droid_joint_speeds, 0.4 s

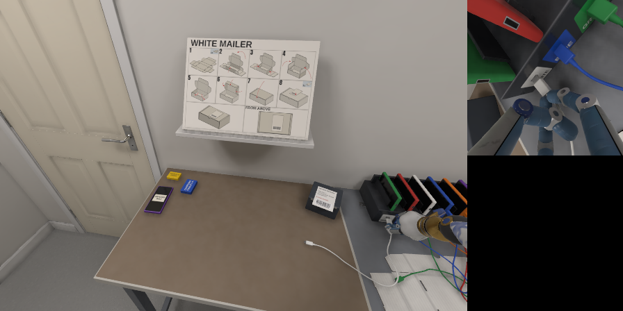R joints 75 59 50 88 -25 21 141, 600 -345 46, 63 5 -77, -76 -12 -63, 19, tips 0 28 101, 2 11 144, -11 8 145. Torso joints 530. Base. Camera 24 166 719, 79 13 -59, 17 -99 0

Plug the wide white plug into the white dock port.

[0.34, 0.24, 0.21, 0.40, 0.03, -0.77, -0.13, 0.97, 0.000, 0.000, 0.000, 0.000, 0.000, 0.000, 0.000, 0.000, 0.000, 0.000, 0.000, 0.000, 0.000]
